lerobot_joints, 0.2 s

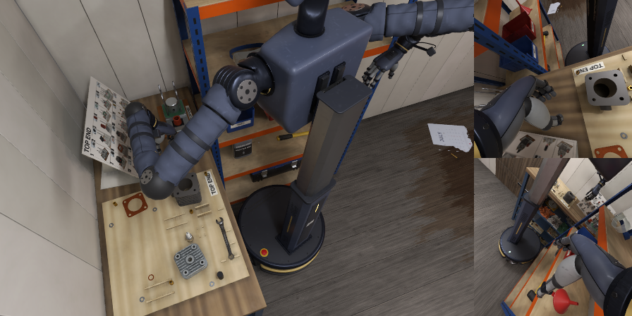R joints 72 143 -118 115 123 -70 -132, 17 -466 242, 0 0 -100, 13 99 0, 96, tips 15 -12 123, 21 106 124, 4 106 125, -13 107 122, -28 104 102. L joints -24 64 11 113 82 -83 -72, 305 411 186, -8 29 -95, -4 96 29, 42, tips 15 -18 124, 21 -76 125, 4 -76 125, -13 -77 122, -27 -79 110. Torso joints 931. Base. Camera -428 561 1135, 46 -30 -83, -59 -81 -4
{"right_j1.pos": 72.1, "right_j2.pos": 143.0, "right_j3.pos": -117.9, "right_j4.pos": 115.4, "right_j5.pos": 123.4, "right_j6.pos": -69.8, "right_j7.pos": -131.8, "right_grip.pos": 100, "right_thumb_x.pos": 15.0, "right_thumb_y.pos": -12.0, "right_thumb_z.pos": 123.1, "right_index_x.pos": 21.1, "right_index_y.pos": 105.7, "right_index_z.pos": 124.2, "right_middle_x.pos": 4.0, "right_middle_y.pos": 106.2, "right_middle_z.pos": 125.3, "right_ring_x.pos": -12.5, "right_ring_y.pos": 106.7, "right_ring_z.pos": 121.6, "right_little_x.pos": -28.1, "right_little_y.pos": 104.4, "right_little_z.pos": 102.2, "left_j1.pos": -24.2, "left_j2.pos": 63.7, "left_j3.pos": 10.9, "left_j4.pos": 112.8, "left_j5.pos": 82.2, "left_j6.pos": -82.9, "left_j7.pos": -72.4, "left_grip.pos": 44, "left_thumb_x.pos": 15.1, "left_thumb_y.pos": -18.3, "left_thumb_z.pos": 124.2, "left_index_x.pos": 20.8, "left_index_y.pos": -75.7, "left_index_z.pos": 125.1, "left_middle_x.pos": 3.9, "left_middle_y.pos": -75.9, "left_middle_z.pos": 125.3, "left_ring_x.pos": -12.7, "left_ring_y.pos": -77.3, "left_ring_z.pos": 121.7, "left_little_x.pos": -27.1, "left_little_y.pos": -78.7, "left_little_z.pos": 109.5, "t1.pos": 930.7, "forward.pos": 0.0, "left.pos": 0.0, "turn_left.pos": 0.0}

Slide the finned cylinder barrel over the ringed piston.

{"right_j1.pos": 72.1, "right_j2.pos": 143.0, "right_j3.pos": -117.9, "right_j4.pos": 115.4, "right_j5.pos": 123.4, "right_j6.pos": -69.8, "right_j7.pos": -131.9, "right_grip.pos": 100, "right_thumb_x.pos": 14.9, "right_thumb_y.pos": -11.9, "right_thumb_z.pos": 123.1, "right_index_x.pos": 21.1, "right_index_y.pos": 105.6, "right_index_z.pos": 124.3, "right_middle_x.pos": 3.9, "right_middle_y.pos": 106.2, "right_middle_z.pos": 125.3, "right_ring_x.pos": -12.6, "right_ring_y.pos": 106.7, "right_ring_z.pos": 121.6, "right_little_x.pos": -28.1, "right_little_y.pos": 104.4, "right_little_z.pos": 102.2, "left_j1.pos": -38.9, "left_j2.pos": 59.5, "left_j3.pos": 20.7, "left_j4.pos": 118.2, "left_j5.pos": 81.9, "left_j6.pos": -82.3, "left_j7.pos": -83.4, "left_grip.pos": 46, "left_thumb_x.pos": 15.2, "left_thumb_y.pos": -17.1, "left_thumb_z.pos": 124.2, "left_index_x.pos": 20.7, "left_index_y.pos": -75.3, "left_index_z.pos": 125.3, "left_middle_x.pos": 3.9, "left_middle_y.pos": -75.8, "left_middle_z.pos": 125.4, "left_ring_x.pos": -12.7, "left_ring_y.pos": -77.1, "left_ring_z.pos": 121.7, "left_little_x.pos": -27.0, "left_little_y.pos": -78.5, "left_little_z.pos": 109.5, "t1.pos": 931.2, "forward.pos": 0.0, "left.pos": 0.0, "turn_left.pos": 0.0}
